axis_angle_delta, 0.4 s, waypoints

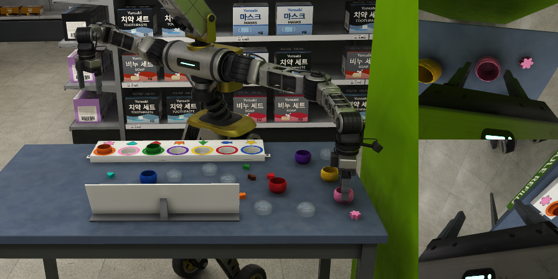R 331 -330 173, 0 0 -100, 4 100 0, 110. L 234 740 39, 0 0 -100, 85 52 0, 73. Base. Camera 1517 1392 779, -68 -63 -38, -67 74 -2

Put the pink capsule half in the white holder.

right rotation: 0.07 -0.37 0.93 0.1
left position: 0.1 0.0 -0.5; rotation: 0.12 -0.99 0.07 0.1
base: 0.0 0.0 0.0
